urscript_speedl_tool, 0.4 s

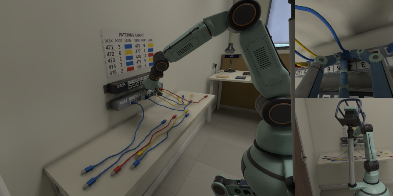R -24 283 840, -33 82 46, -94 -33 -9, 11, tips 0 -9 147, 20 12 144, -7 4 145. Base. Camera 413, -2 33 94, 100 6 0

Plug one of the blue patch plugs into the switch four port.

speedl(in_tool([0.003, -0.012, -0.010, -0.02, 0.01, 0.06]), a=5)
rq_move(255)
set_thumb([0.000, 0.004, -0.002])
set_index([-0.003, -0.002, -0.001])
set_middle([0.005, -0.002, 0.007])
set_base([0.000, 0.000, 0.000])
